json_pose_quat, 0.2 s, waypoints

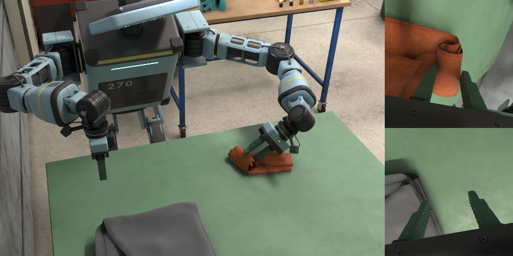R 598 -194 164, 9 -1 -100, -99 6 -9, 61. L 535 310 43, -8 -78 -62, -7 -61 79, 37. Base. Camera 1702 -267 1091, -77 24 -59, 30 95 0
{"right": {"position": [0.598, -0.194, 0.164], "rotation": [0.031, -0.683, 0.729, -0.034], "gripper": 0.061}, "left": {"position": [0.535, 0.310, 0.043], "rotation": [0.438, 0.897, -0.051, -0.020], "gripper": 0.037}, "base": [0.000, 0.000, 0.000]}

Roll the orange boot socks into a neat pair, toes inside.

{"right": {"position": [0.598, -0.194, 0.163]}, "left": {"position": [0.536, 0.320, 0.048], "rotation": [0.416, 0.908, -0.053, -0.017], "gripper": 0.044}}
